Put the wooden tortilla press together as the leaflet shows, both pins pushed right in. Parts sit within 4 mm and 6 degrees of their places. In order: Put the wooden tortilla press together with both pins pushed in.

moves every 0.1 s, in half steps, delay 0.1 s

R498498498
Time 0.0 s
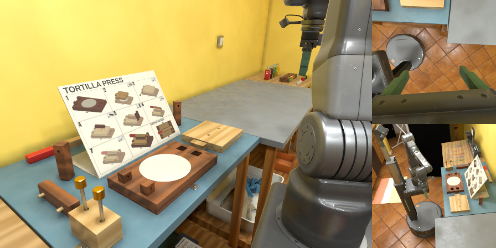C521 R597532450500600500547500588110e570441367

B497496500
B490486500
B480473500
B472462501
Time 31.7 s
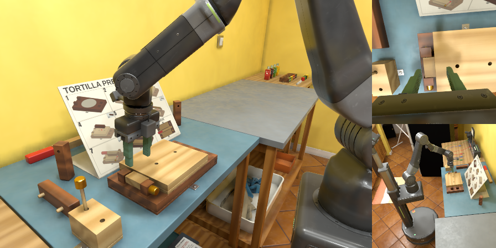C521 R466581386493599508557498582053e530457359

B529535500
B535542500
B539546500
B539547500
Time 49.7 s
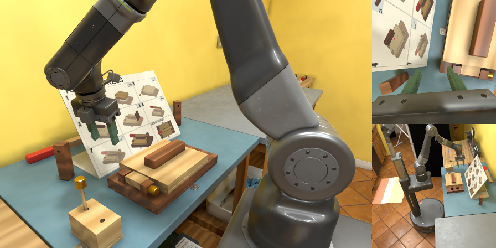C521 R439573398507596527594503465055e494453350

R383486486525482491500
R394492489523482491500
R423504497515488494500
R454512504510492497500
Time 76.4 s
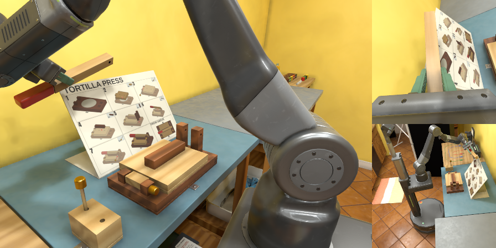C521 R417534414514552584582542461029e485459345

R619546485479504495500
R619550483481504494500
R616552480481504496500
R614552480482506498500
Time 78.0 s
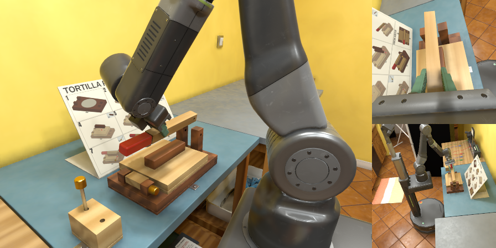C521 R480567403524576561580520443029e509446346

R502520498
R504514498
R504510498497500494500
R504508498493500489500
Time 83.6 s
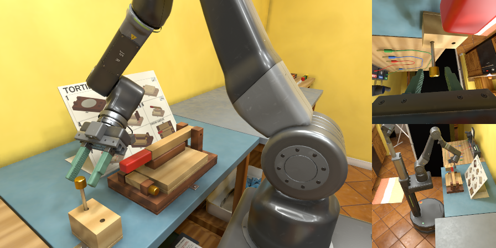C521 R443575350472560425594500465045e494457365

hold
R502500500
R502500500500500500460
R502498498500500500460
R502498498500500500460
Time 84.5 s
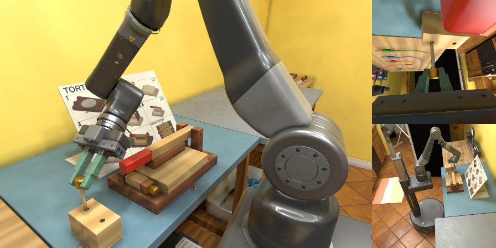C521 R443576349471559425594501465020e494457365

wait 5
R502498498
hold
hold
hold
R502476500
R502454500
R502434498
R502426500
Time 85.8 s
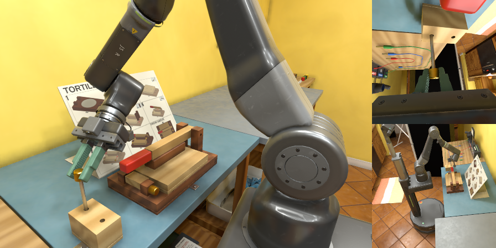C521 R443568349471560425594501465020e500453361

R506428503502498504500
R515438508507496511500
R535450522517490526500
R559462539529486543500
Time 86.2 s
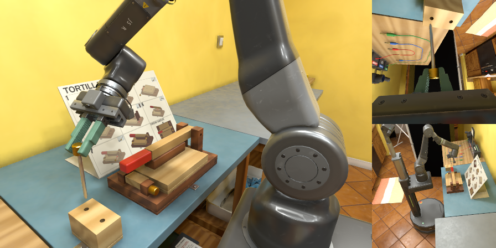C521 R445555351470561427594508467020e509448357

R576476547538482550500
R583486550542482549500
R587496552546480547500
R591502553550480544500
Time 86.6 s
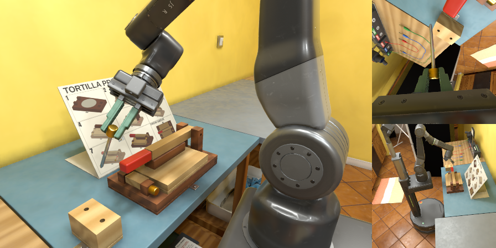C521 R461551361455566440587547487020e527441351

R600510556553480540500
R604518558556482533500
R608526559560482527500
R612530559561482521500
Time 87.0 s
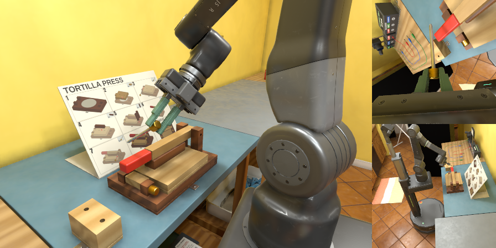C521 R482553373442571460570569522020e541439344

R614534559560484515500
R612538559560486509500
R612544561559488501500
R612546563558490493500
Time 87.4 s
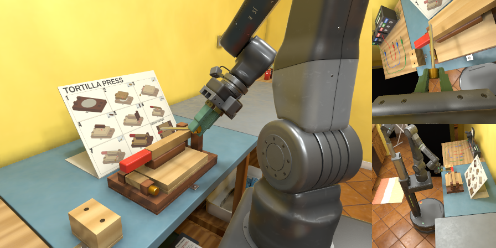C521 R506561386437576486558558558020e546438340

R611550563559492487500
R609554563558494483500
R596560563554496479500
R580562561547498476500
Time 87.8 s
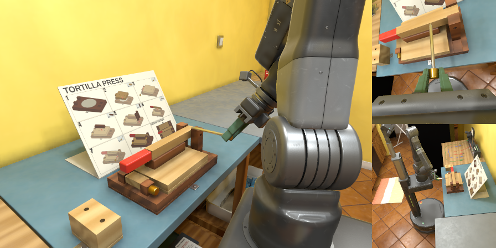C521 R531573401445581520557519580020e549440352

R550556544532500480500
R522544528517500488500
R504526514
hold
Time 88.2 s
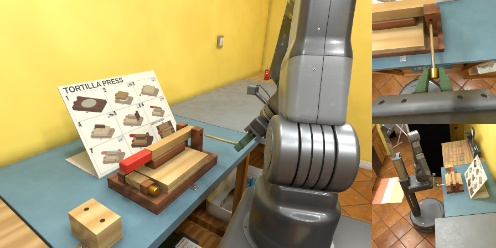C521 R538582407453582532558501582020e553442364

hold
hold
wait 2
R496500499
hold
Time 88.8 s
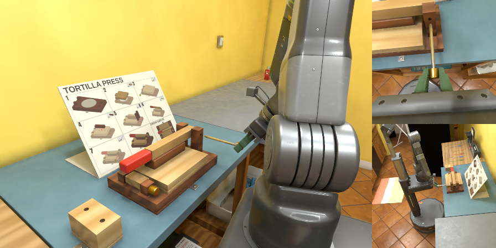C521 R538582408453582533558501582020e554443367

hold
hold
R492498503502500502500
R485498508
R483500510502500500500
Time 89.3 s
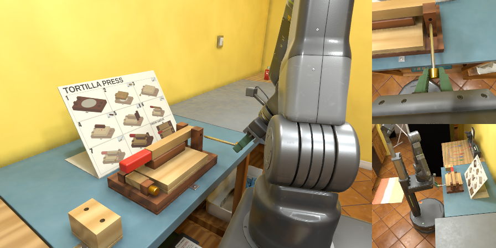C521 R537582408453582533558501582020e554443367

R485500508
R487498506
R489498505
hold
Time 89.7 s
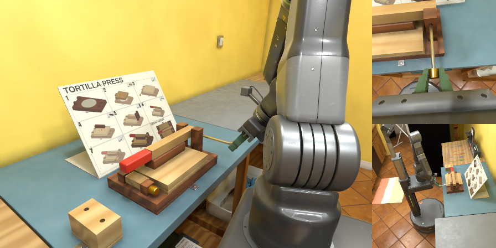C521 R534582410453582533558500582020e552443368

hold
hold
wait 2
R489500507
R478498515
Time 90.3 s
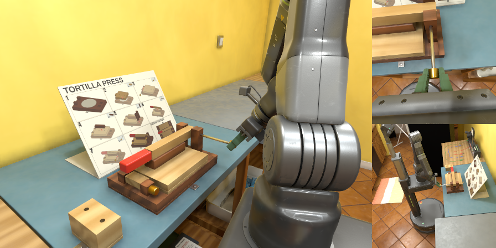C521 R533582411453582534558500581020e552443368

R470498520
R466498522
R464500523
R463498525
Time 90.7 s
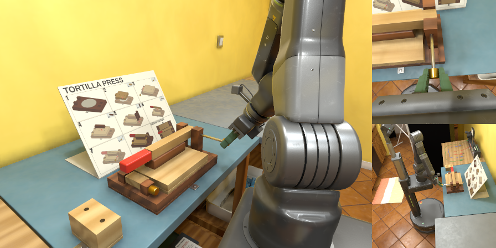C521 R527582415453582533558500582020e548444370

R464498523
R470498518
R483498510
hold
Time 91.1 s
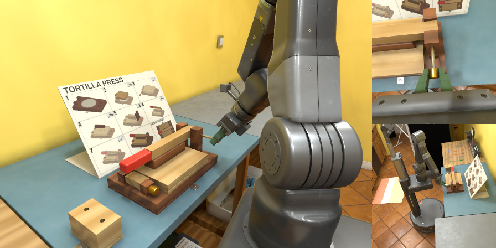C521 R520582420453582533558500581020e545444371

hold
hold
hold
hold
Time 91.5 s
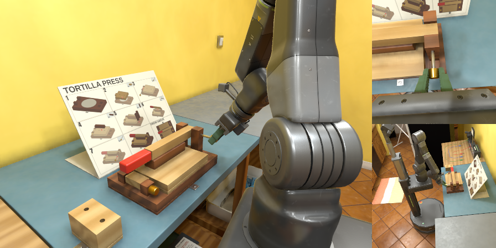C521 R520582420453582533558500582020e545444372

R502498498
hold
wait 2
R498498498500500500511
hold
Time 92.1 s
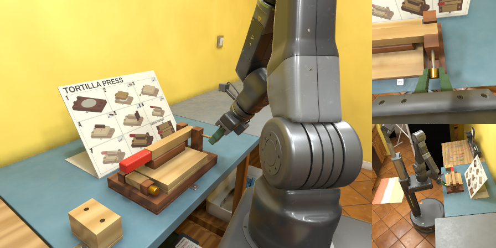C521 R520582420453582533558500582020e545444371

hold
hold
hold
hold
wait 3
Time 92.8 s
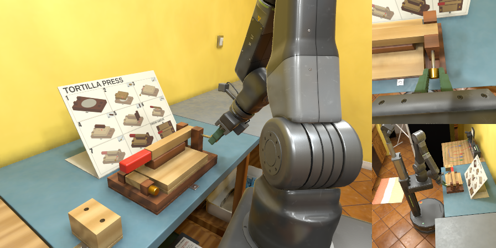C521 R520582420453582533558500582031e545444371

R500500498
R507500493
R518498486
R526496481
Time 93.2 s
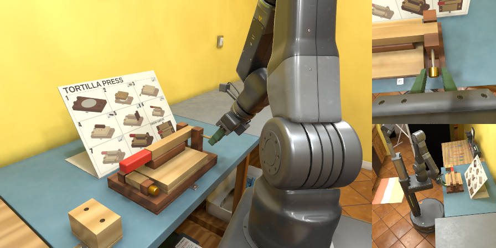C521 R521582419453582533558500582031e545444371

R528496478
R520498483
R509498491
hold
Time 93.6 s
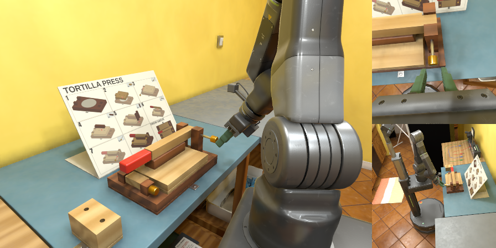C521 R526582416453582533558500582031e548444369

hold
R498500498500500500482
hold
hold
hold
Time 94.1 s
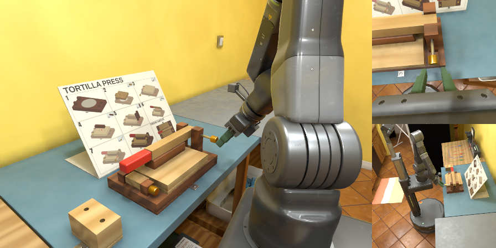C521 R526582416453582533558500582013e548443369

R496500502
R489500507
R479500513
R474498517
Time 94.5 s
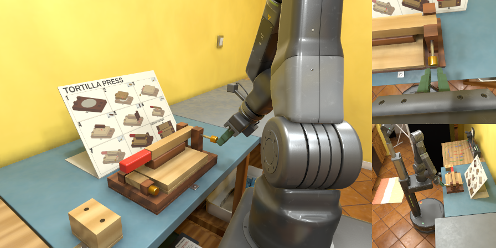C521 R525582417453582533558500582013e547444369

R470498518
R470498518
R474500517
R481500512
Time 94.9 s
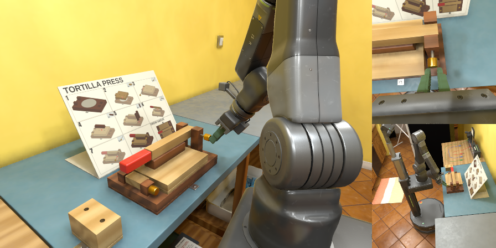C521 R519582421453582533558500582013e543444371

R487498508
hold
hold
R500500498
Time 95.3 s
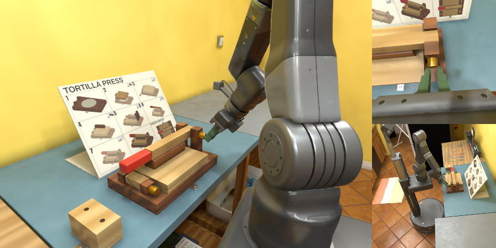C521 R517582423453582533558500582013e543444371

hold
R507492493
R518478486
R526460479502500500540
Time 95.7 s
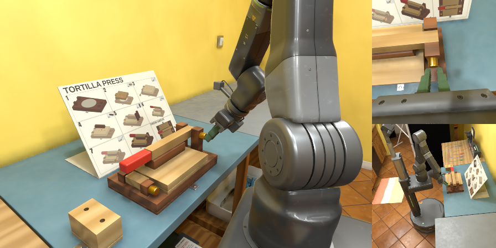C521 R517581422453582533558500582013e543444371

R528440478502500500540
R522436481500500500540
R516446486500500500540
R509466493500500500531
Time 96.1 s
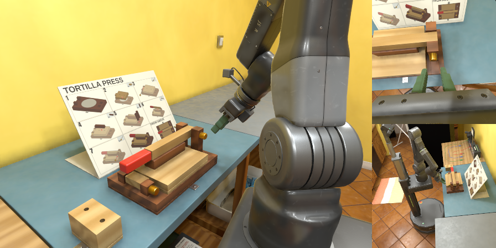C521 R523570418453581534558500582039e546440353

R504484498
hold
hold
hold
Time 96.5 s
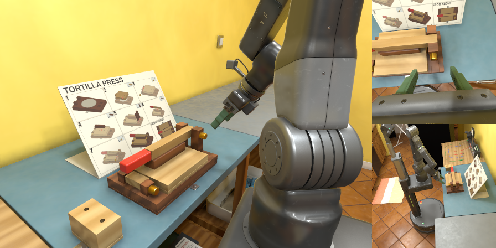C521 R524566417453581534558500582070e546439347

hold
hold
hold
R498500500
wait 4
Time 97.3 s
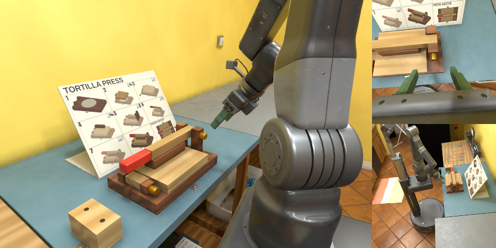C521 R524566418453581534558500582070e546439347

hold
hold
hold
hold
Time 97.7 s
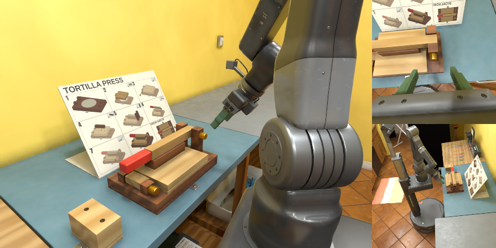C521 R524566418453581534558500582070e546439347

hold
hold
hold
hold
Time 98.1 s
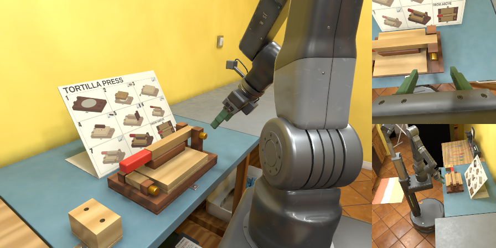C521 R524566418453581534558500582070e546439347

done
